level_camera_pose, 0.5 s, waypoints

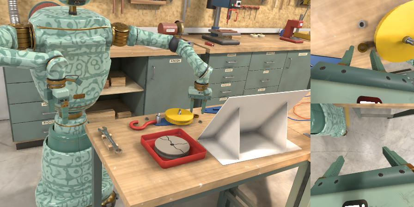R -339 512 1001, 0 100 0, 66 0 -75, 110. L 263 587 1308, 0 100 0, -100 0 6, 46. Base. Camera 622, 3 40 92, 100 -8 0
R415628500500600500566500425110 L566647577500600500400500506046 B500500500

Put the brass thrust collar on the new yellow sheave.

L566652577500600500400500506046
